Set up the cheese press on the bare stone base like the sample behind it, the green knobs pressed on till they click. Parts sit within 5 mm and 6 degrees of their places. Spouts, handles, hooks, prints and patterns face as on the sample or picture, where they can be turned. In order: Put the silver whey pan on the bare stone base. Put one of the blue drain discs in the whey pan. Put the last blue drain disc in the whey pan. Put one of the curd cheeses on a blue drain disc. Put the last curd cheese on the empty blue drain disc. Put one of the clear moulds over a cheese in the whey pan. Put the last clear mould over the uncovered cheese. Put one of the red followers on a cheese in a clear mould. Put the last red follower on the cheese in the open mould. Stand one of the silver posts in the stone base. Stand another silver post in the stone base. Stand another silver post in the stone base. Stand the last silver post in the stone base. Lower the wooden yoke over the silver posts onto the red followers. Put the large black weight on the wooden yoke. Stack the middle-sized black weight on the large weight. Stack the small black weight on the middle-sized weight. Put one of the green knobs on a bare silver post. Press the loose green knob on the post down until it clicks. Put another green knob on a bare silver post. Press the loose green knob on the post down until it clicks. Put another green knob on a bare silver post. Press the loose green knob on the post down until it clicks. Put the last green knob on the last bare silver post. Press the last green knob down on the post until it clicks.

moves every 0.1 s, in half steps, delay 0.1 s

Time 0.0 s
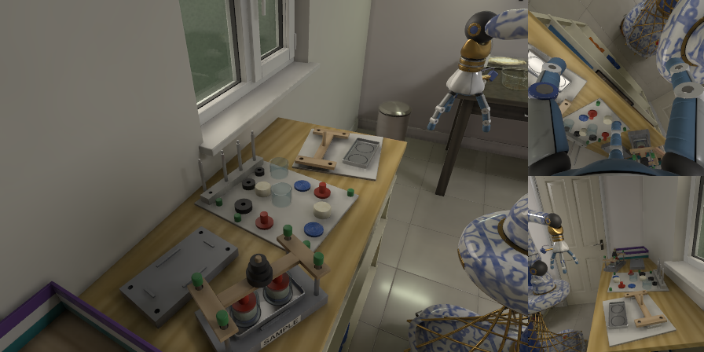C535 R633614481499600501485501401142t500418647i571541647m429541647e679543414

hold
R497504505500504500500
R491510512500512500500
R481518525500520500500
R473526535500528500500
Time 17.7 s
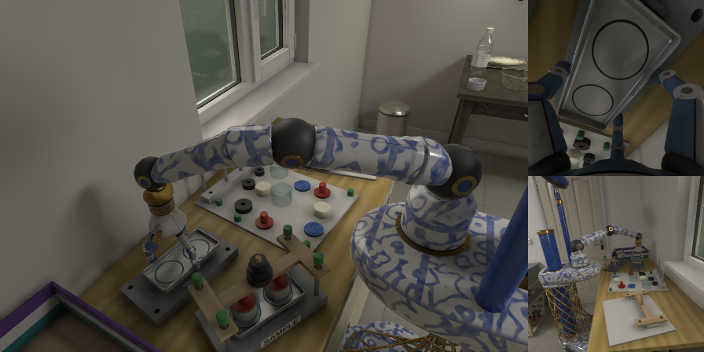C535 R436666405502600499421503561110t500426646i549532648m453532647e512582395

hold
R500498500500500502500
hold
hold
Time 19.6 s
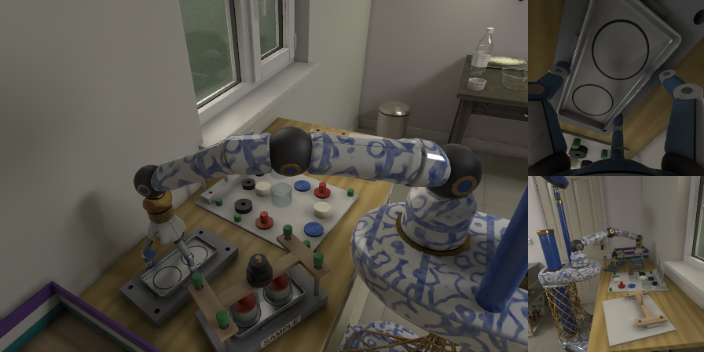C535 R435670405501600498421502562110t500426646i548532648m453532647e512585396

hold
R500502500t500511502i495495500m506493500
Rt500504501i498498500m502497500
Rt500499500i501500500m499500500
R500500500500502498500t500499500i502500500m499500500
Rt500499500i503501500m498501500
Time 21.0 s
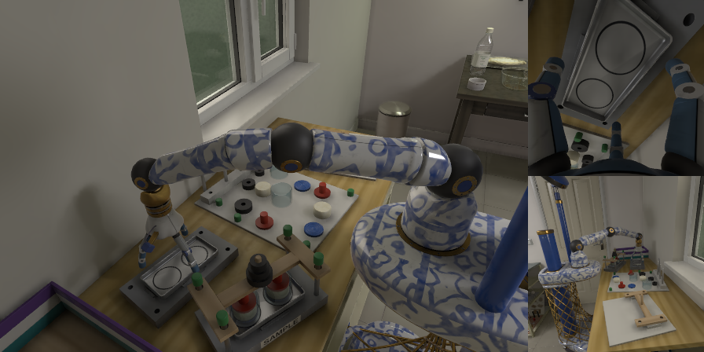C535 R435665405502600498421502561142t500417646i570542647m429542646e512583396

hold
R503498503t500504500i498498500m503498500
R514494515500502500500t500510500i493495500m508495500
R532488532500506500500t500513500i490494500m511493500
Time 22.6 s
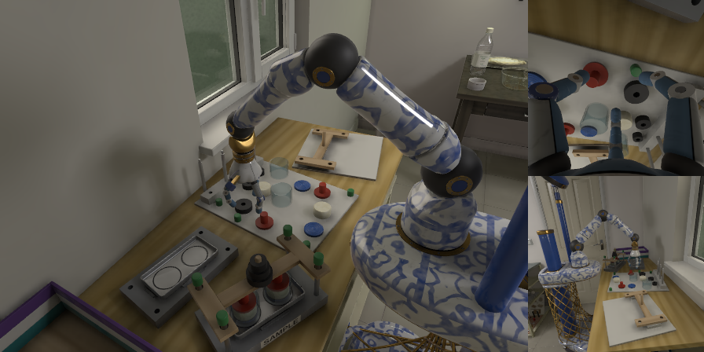C535 R484659452500600499439501579075t500451647i538522647m462522647e531547410

R579494576502512500500t500504500i492495499m507496499
R579494578500512498500t500504500i499499500m501500500
R579496578500512498500i496497499m504498499
R579500576502512500500t500503500i503502500m497501500
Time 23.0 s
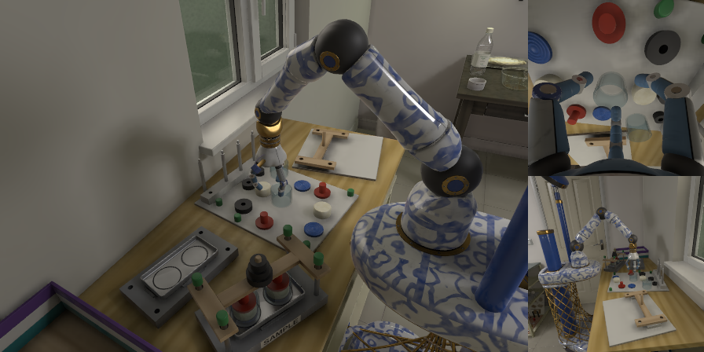C535 R502658470500600499447501585065t500456647i534519647m466520646e537543418

R578508574502512500500
R576518573500510500500
R566534567500510500500
R555546553502508500500
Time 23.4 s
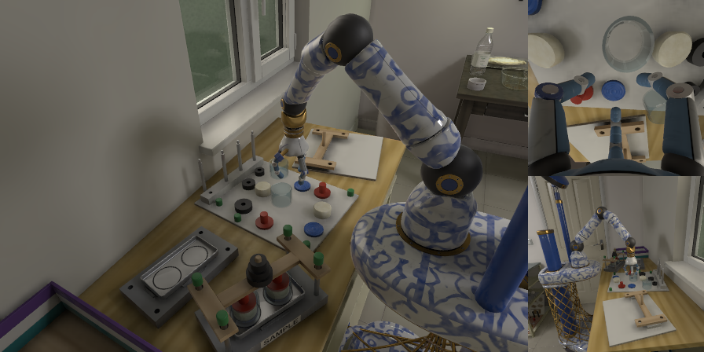C535 R519661486500600499454500589067t500458647i536521646m464520646e542543430

R534550533502504500500
R516544515
R505526505502502500500
hold
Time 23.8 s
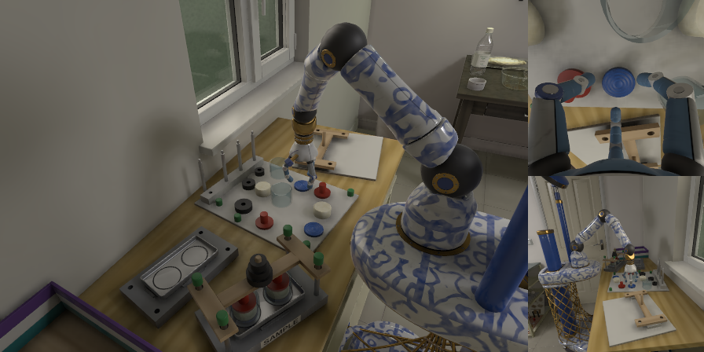C535 R525671493500600500457500590067t500458647i536521646m464520646e541549439

R500500498500500500500
hold
hold
R497510503
R495520503500500502500
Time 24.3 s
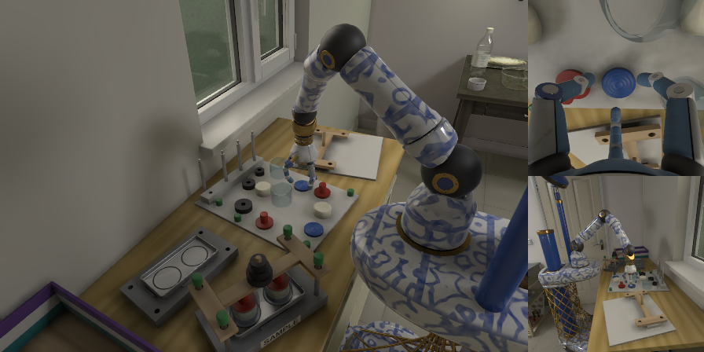C535 R525672493500600500457500590067t500458647i536521646m464520646e541550439

R497524503
R500520502
R500512500
hold
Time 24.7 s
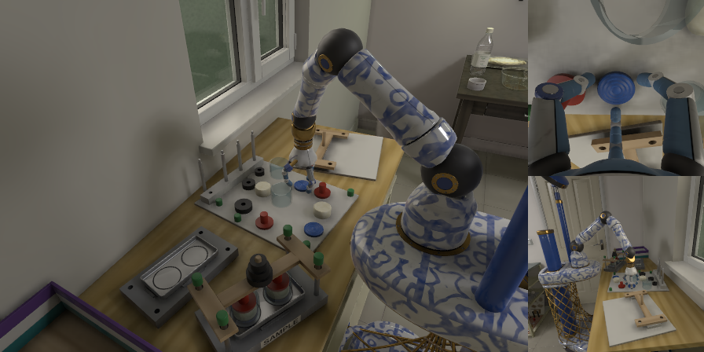C535 R525676493499600500457499590067t500458647i536521646m464520646e540552442

Rm500501501
hold
Rt500503500i498499501m502500501
Rt500505500i496498500m504498500
Rt500505500
Rt500505500i496497500m505498500
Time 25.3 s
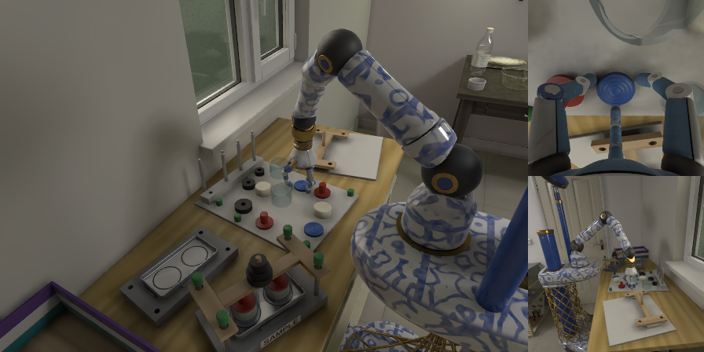C535 R525676493499600501457499590063t500461647i535520647m465520647e540552442

Rt500505500i496497500
Rt500505500i496497500m504498500
Rt500505500i496498500m504498500
Rt500503500i499500500m504498500
Rt500503499i497498499m502499499
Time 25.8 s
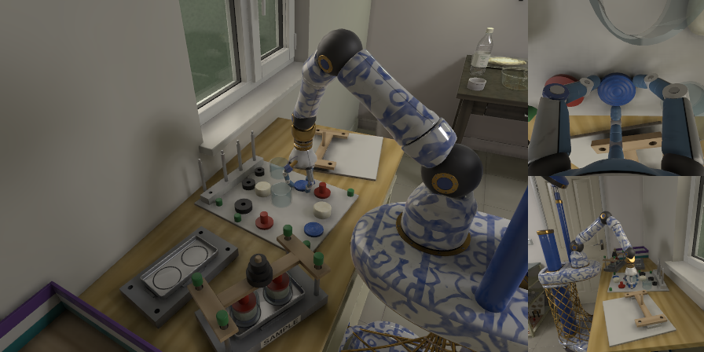C535 R525676493499600500457499590054t500467647i531518646m468518646e540553442

Rt500503499i496497499m503498499
hold
Ri497498499
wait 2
R500480498e499490486
R497456495500498500500
R486436485500494500500
R473426473500490500500
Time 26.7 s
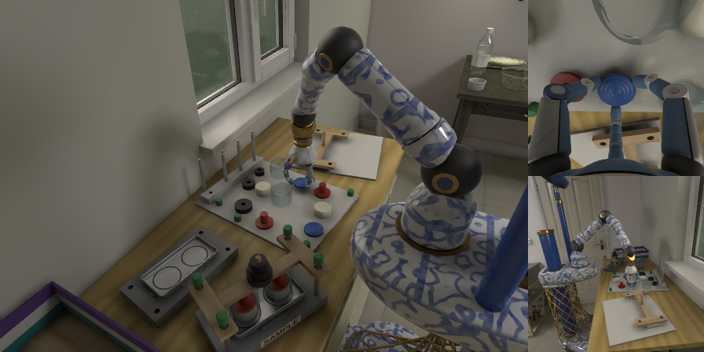C535 R524672493499600500457499590054t500467647i531518646m468518646e540550439

R457434454500486500500
R443450439500480498500
R433470429500474498500
R428486426500474500500
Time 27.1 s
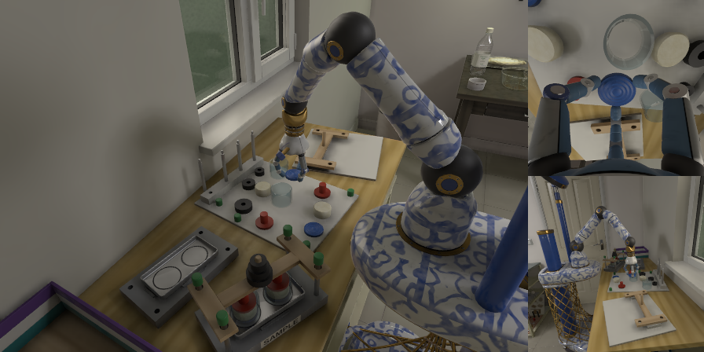C535 R515658483499600501447499585054t500467647i531518646m468518646e542542428

R427496422498474500500
R427502422498474500500
R427504422500472500500
R427506422500472500500
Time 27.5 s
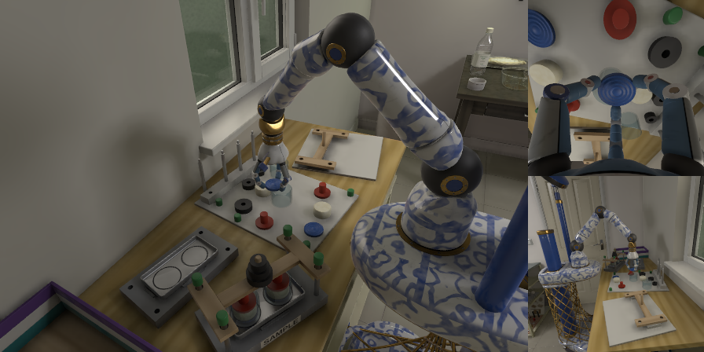C535 R499656466499600500431499572054t500467647i531518646m468518646e539541419

R427506422500474500500e473518461
R427506424500474500500e473520461
R429506422498472500500e476522466
R429508422498472500500
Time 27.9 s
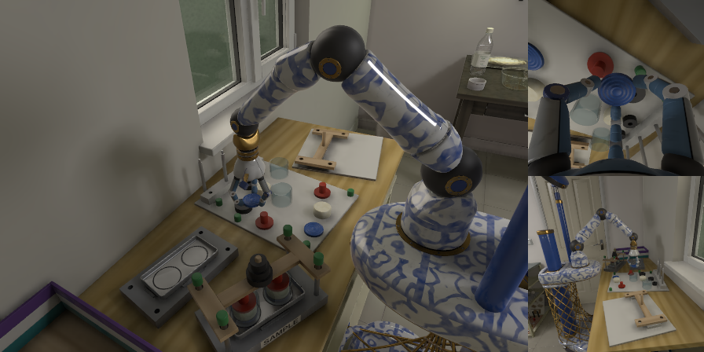C535 R482658449500600501417500556054t500467647i531518646m468518646e533545410

R427508424500474500500
R425508425500474502500
R427510424498474502500
R429510424498474500500
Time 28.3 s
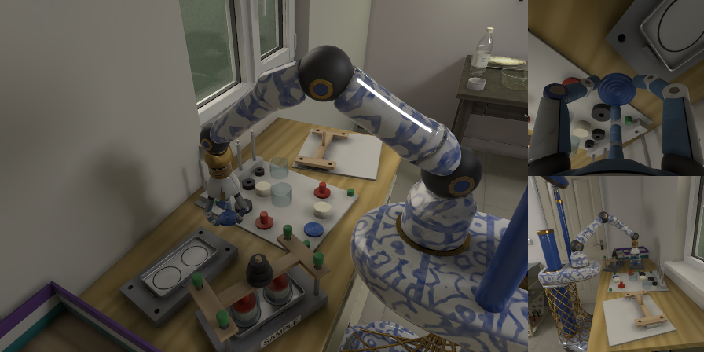C535 R466659432500600500407500538054t500467647i531518646m468518646e527551403

R430514426500474500500
R435518429500476502500
R451518448500482502500
R468518466498488502500
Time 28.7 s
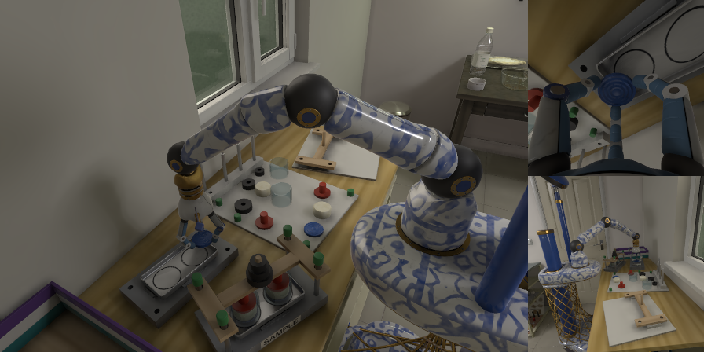C535 R450662415501600500402501519054t500467647i531518646m468518646e520562398

R484512485498494502500
R495504497
hold
Rm504499500
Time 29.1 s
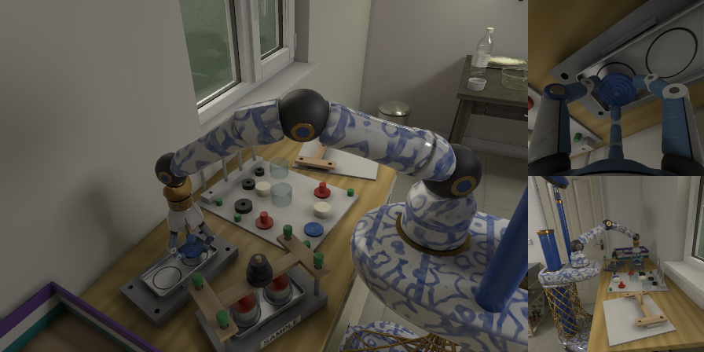C535 R446665410500600500401500513054t500467647i531518646m468518646e518567397

hold
R502506500
R502512500
R502514500
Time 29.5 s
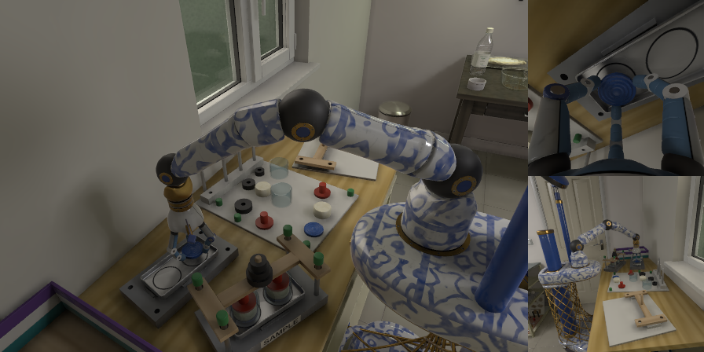C535 R446666410500600500401500513054t500467647i531518646m469519647e518567397

R500514500
R500514500m503498499
R500514500
hold
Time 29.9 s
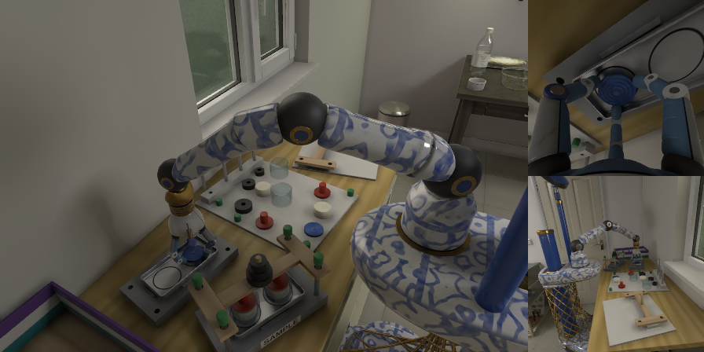C535 R446669410500600500401500513054t500467647i531518646m469518647e517568397

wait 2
Rt500498500i502501500m498501500
hold
Ri503501501
Rt500499500i502501500m498501500
